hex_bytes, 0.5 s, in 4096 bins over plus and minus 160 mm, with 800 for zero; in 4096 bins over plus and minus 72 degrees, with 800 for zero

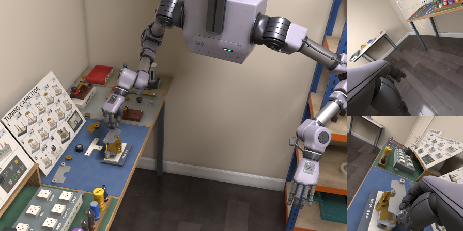R -220 1037 1450, 0 99 -13, -56 -11 -82, 9, tips 15 35 124, 21 57 125, 5 60 125, -12 43 56, -28 40 51. L 487 1031 1057, 0 100 0, 43 0 90, 96, tips 15 12 123, 26 -105 124, 5 -106 125, -16 -106 122, -40 -102 103. Base. Camera 1158, 2 56 83, 100 -4 0

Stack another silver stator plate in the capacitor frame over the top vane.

7FB7F48A28078057EBFFF7F480A801800800800800800800800800800800800800800800800800800800000800800800800800800800800800800800800800800800800800800
